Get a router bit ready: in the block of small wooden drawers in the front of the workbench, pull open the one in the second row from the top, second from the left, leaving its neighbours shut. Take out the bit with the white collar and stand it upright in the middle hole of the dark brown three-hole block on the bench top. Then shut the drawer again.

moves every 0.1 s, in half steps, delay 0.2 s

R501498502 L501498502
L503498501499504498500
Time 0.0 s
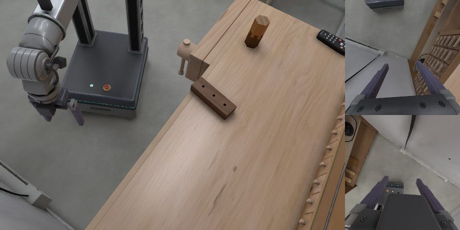C562 R354668338500600500401500512080e357605363 L438668328500600500599500488080e442605353

L505498502498508496500
L509496500495516494500
L515496499493526490500
L522494500495538485500
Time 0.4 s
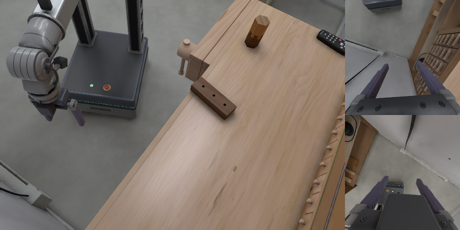C562 R354668338500600500401500512080e357605363 L440668328503600498598497482080e441605354

L530492498495548480500
L532490497493552477500
L535486498494554474500
L536484500497556470500
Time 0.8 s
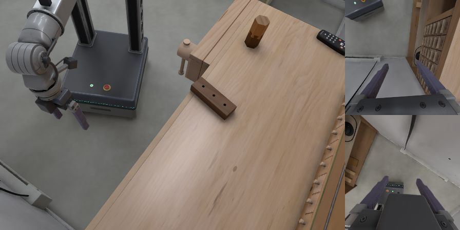C562 R354668338500600500401500512080e357605363 L445667327514599491586483452080e440605358

L535482498498554470500
L535480498500554469500
L536478500504554467500
L538474499506552466500
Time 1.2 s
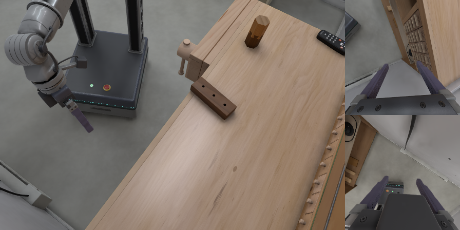C562 R354668338500600500401500512080e357605363 L453664327530593480553466422080e438605364

L538472499507550465500
L538470499509548464500
L538468501512548461500
L540464500514548460500
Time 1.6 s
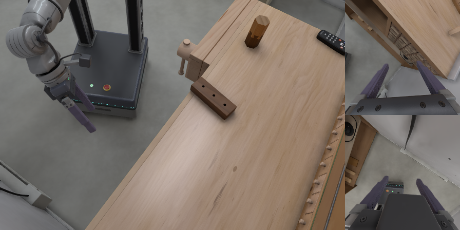C562 R354668338500600500401500512080e357605363 L461658326544585471511463408080e438605369

L540462500515544459500
L540462500515542459500
L540460500518540460500
L536464500517534463500
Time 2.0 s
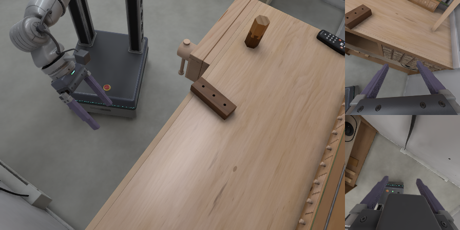C562 R354668338500600500401500512080e357605363 L470651326557573462469476408080e438605374

L529468499515528468500
L521474498511520477500
L516482501507512483500
L508488503505506491500
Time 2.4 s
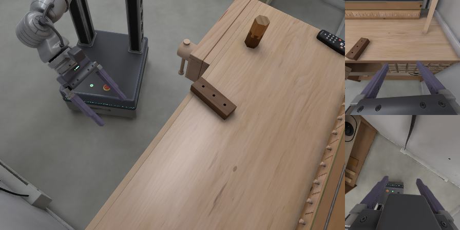C562 R354668338500600500401500512080e357605363 L476645325564564457447496415080e440605377

hold
hold
L500496500
hold
L501498502
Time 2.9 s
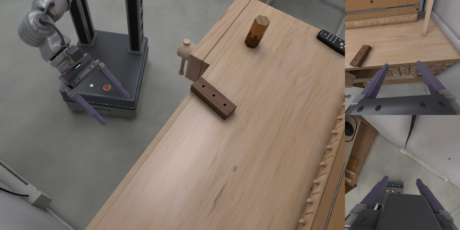C562 R354668338500600500401500512080e357605363 L477644325566562457445500417080e440605377

R499504503e500506500 L499504503e501506502
R499514503e500516500 L499512503e501516502
R500524500e500528500 L501524502e500528500
R500534500e500536500 L501534502e500536500
R501544502e500542500 L500544500e502542499
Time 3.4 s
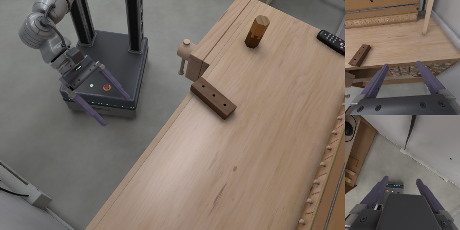C562 R354671338500600500401500512080e357608363 L477647325566562457445500417080e440608377

R501552502e500544500 L500552500e504544498
R501554502e500544500 L501552502e504544498
R501556502e500544500 L499552503e503544501
R501554502e500544500 L499546503e501544502
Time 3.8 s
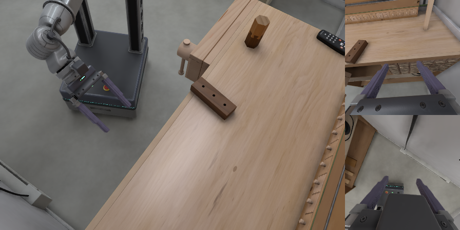C562 R354681338500600500401500512080e357618363 L477658325565563457445500417080e440618377

R500556500e500544500 L501548502e500544500
R500556500e500544500 L501548502e500544500
R499554503e500544500 L500548500e500544500
R499554503e498544501 L498546501e500544500
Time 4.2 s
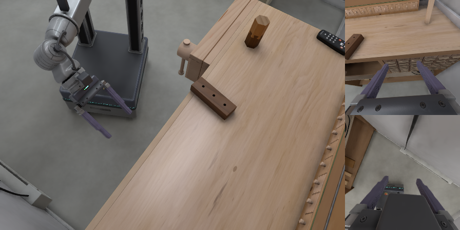C562 R354691338500600500401500512080e357628363 L477668325565563457445500417080e441628377

R498556501e500544500 L499548503e501544502
R500556500e500544500 L501548502e501544502
R501554502e500544500 L501546502e501544502
R501554502e501544502 L501546502e501544502
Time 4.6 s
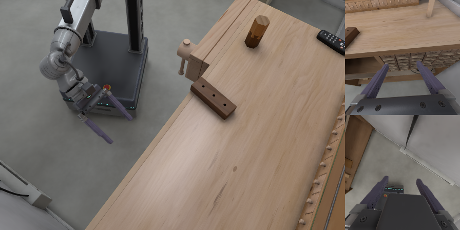C562 R354701338500600500401500512080e357638363 L477678325565563457445500417080e441638377

R501556502e500544500 L499548503e500544500
R501554502e500544500 L500546500e500544500
R501554502e500544500 L500548500e500544500
R500554500e500544500 L501546502e501544502
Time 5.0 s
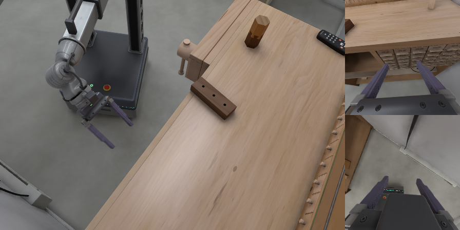C562 R354711338500600500401500512080e357648363 L477688325565563457445500417080e440648377

R500550500e500544500 L499542503e499544503
R500540500e500542500 L499532503e496542504
R499526503e500528500 L498522501e497528504
R499510503e501512502 Le500512500
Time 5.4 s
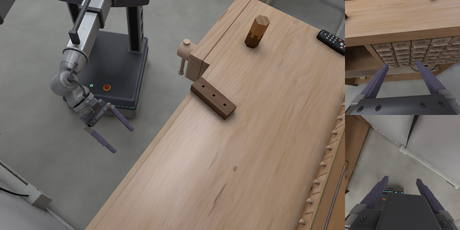C562 R354720338500600500401500512080e357658363 L477697325565562457445500417080e440658377

Re500500500 L501498502
hold
hold
hold
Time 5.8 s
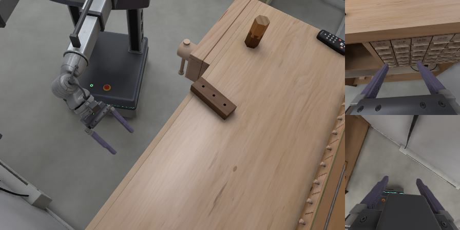C562 R354722338500600500401500512080e357659363 L477698325566562457445500417080e440659377

L507504496502500504487
L516514492504500509500
L528526484510500515500
L536536478512500521500
L542540472514500524500
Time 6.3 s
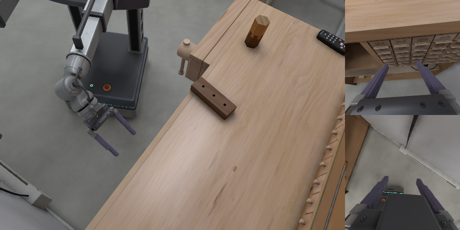C562 R354722338500600500401500512080e357659363 L480701323562567459445500417073e445659374

L543538474516500523500
L539528476512500519500
L534518479509500513500
L528508484
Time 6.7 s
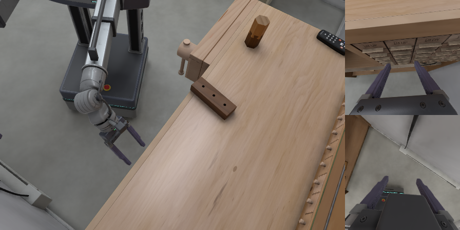C562 R354722338500600500401500512080e357659363 L489709317550580467445500417067e458659363

L523500488
L516496492
L511496495
hold
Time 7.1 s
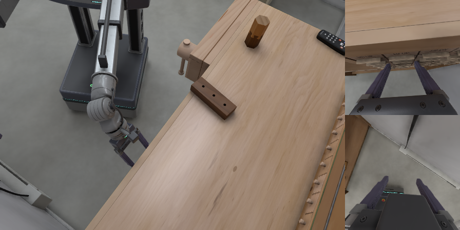C562 R354722338500600500401500512080e357659363 L494711314548582469445500417067e464659359

hold
L500498500500500500480
hold
hold
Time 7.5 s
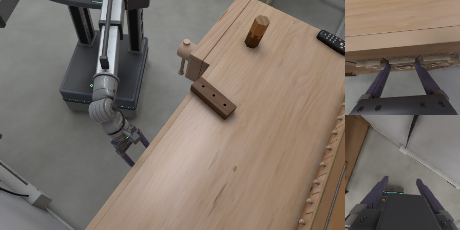C562 R354722338500600500401500512080e357659363 L495711313548582469445500417067e465659358

hold
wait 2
L500496504
L495496507
L487496513
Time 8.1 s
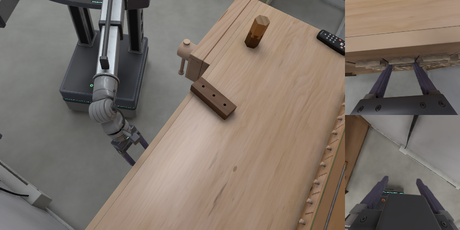C562 R354722338500600500401500512080e357659363 L495711313548582469445500417058e465659358

L472496520
L461496528
L449496536
L443496542
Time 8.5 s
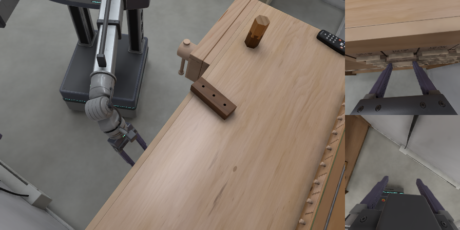C562 R354722338500600500401500512080e357659363 L490711316548582469445500417058e460659361

L441496543
L441496543
L445496538
L454496534
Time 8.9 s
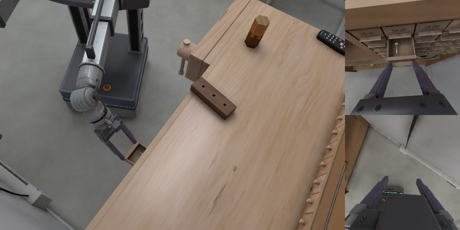C562 R354722338500600500401500512080e357659363 L478711324548582469445500417058e450659369

L466496526
L478496518500500500510
R501496502
L495496507
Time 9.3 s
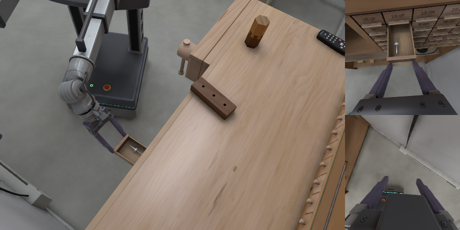C562 R354722338500600500401500512080e357659363 L471711329548582469445500417057e444659374

hold
hold
hold
L498498501
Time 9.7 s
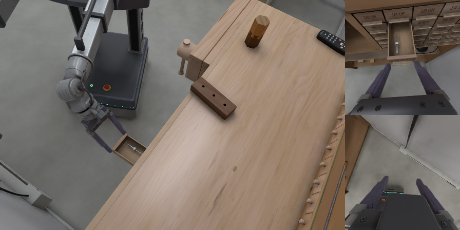C562 R354722338500600500401500512080e357659363 L470711330548582469445500417067e444659375

L487498509
L475498517498500501471
L479498517
L489498510
hold
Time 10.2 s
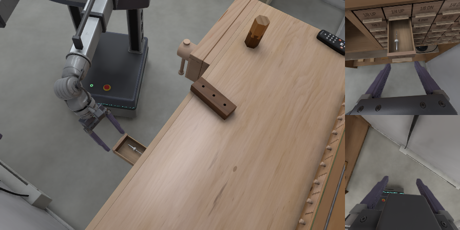C562 R354722338500600500401500512080e357659363 L467711332547582468445500417067e441659377

hold
hold
hold
hold
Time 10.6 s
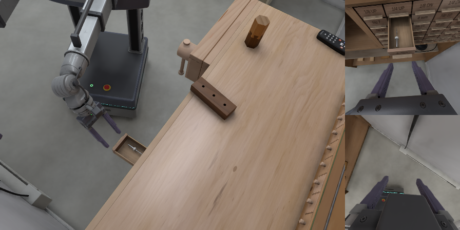C562 R354722338500600500401500512080e357659363 L466711333547582468445499417043e440659378

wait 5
R500492500 L501492502
R500480500e500482500 L501478502e498482501
R499462503e500466500 L501462502e498466501
R499450503e501456502 L498450501e498456501
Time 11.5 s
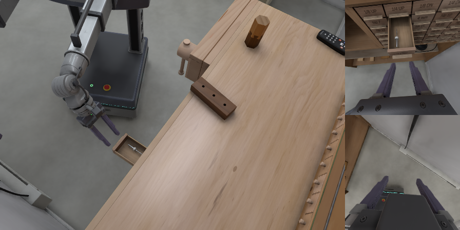C562 R354721338500600500401500512080e357658363 L466710333547582468445500417038e440658378

R501450502e500454500 L499450503e498454501
R500458500e500460500 L501458502e500460500
R501474502e500476500 L501474502e502476499
hold
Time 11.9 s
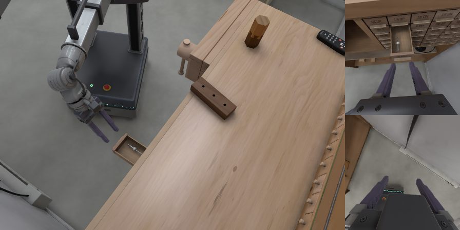C562 R354712338500600500401500512080e357648363 L466700333548582468445500417038e440648378

hold
hold
hold
L513496494502502499481
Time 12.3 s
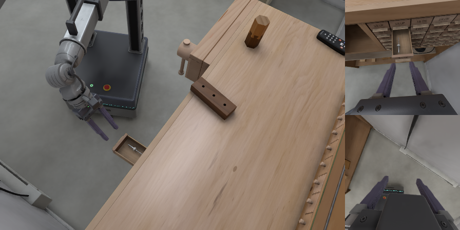C562 R354710338500600500401500512080e357647363 L466699333547582468445499417038e440647378

L526496485502504499500
L543498474500504500500
L558498469501506502500
L562506467503506505500
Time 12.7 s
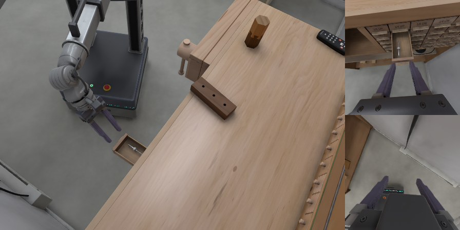C562 R354710338500600500401500512080e357647363 L471699330547582468443500418033e445647375

L555514471508504512500
L541524480514502520500
L528530488517500525500
L518528496520500528500
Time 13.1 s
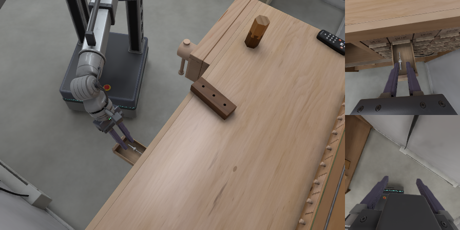C562 R354710338500600500401500512080e357647363 L483702323539588472440500420019e459647366

L512526501521500530500
L508520503522500531500
L504514503522500531500
L501510502522500531500
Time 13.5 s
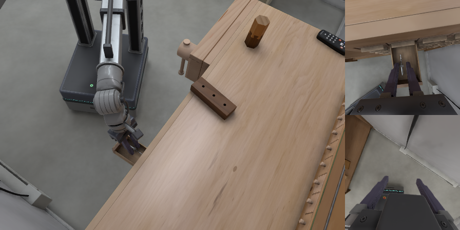C562 R354710338500600500401500512080e357647363 L486708322519597486440500420019e472647356

L500504500520500528500
L500498500515500522500
L499496503510500515500
L499496503506500508500
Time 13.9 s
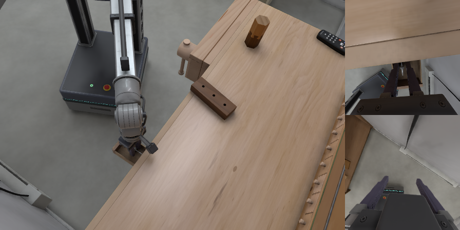C562 R354710338500600500401500512080e357647363 L486710322499600501440500420019e484647347

hold
hold
L499496503500500500481
hold
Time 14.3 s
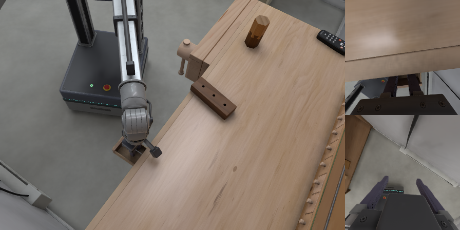C562 R354710338500600500401500512080e357647363 L486710322495600504440500420019e486647345

hold
hold
hold
hold
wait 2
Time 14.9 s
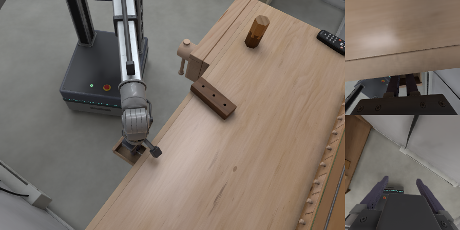C562 R354710338500600500401500512080e357647363 L486710322495600504440500420012e486647345

R500492500 L500492500
R500480500e500482500 L500480500e498482501
R499464503e500468500 L501464502e499468503
R499458503e500460500 L499456503e499460503
R499462503e500464500 L499462503e499464503
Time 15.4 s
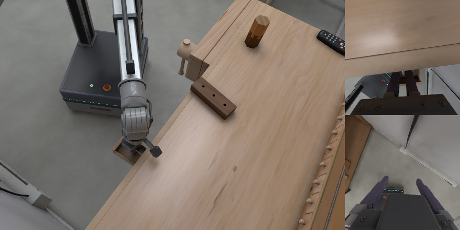C562 R354707338500600500401500512080e357644363 L486706322495600504440500420012e486644345

R500478500e500480500 L499478503e499480503
hold
hold
L500498500
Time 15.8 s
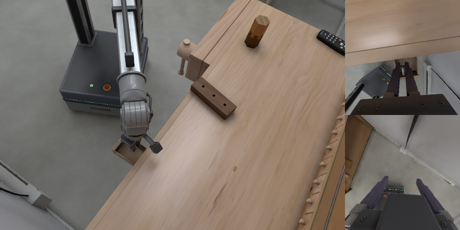C562 R354702338500600500401500512080e357639363 L486701322495600504440500420012e485639345

hold
hold
L499498503496500497500
L499498503494500492500
L499496503488500486500
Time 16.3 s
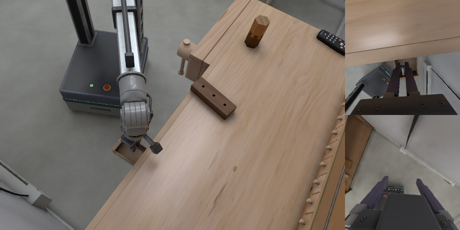C562 R354702338500600500401500512080e357639363 L486702322496600503440500420012e485639345

L500494500485500478500
L501490502480500474500
L502486504479500470500
L506480513478498469500
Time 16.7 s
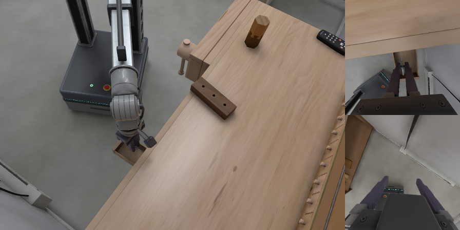C562 R354702338500600500401500512080e357639363 L486701322510599492440500420012e477639352

L515474522476496469500
L524470535477496471500
L531466545478494473500
L533460548476494474500
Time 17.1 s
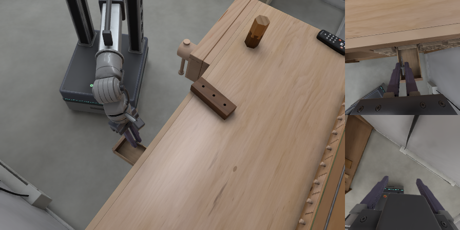C562 R354702338500600500401500512080e357639363 L489697327532592477442499419012e468639367

L534456550475494472500
L536452549475494472500
L535448548475494472500
L536442549475494472500
